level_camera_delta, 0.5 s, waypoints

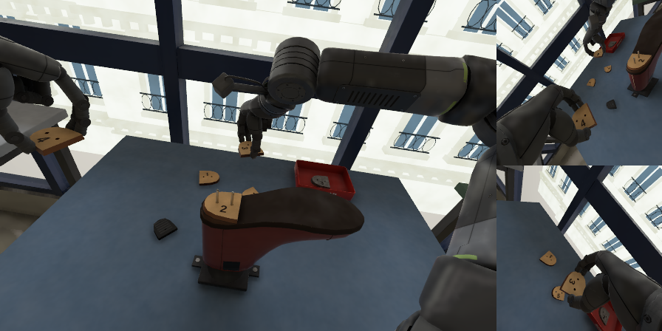R 34 289 444, 0 100 0, -29 0 96, 47, tips 15 15 124, 24 77 125, 6 78 125, -10 42 56, -22 42 51. L -244 185 269, 0 100 0, -50 0 -87, 43, tips 16 -17 124, 24 -76 125, 7 -74 125, -10 -43 56, -22 -42 51. Base. Camera 481, 7 62 78, 99 -11 0

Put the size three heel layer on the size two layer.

R480421419499434500485t500511499i500494500m500495499r500499501l500500500 L500500500500500500485t501489498i500506499m500505499r500500500l500500500 B500500500
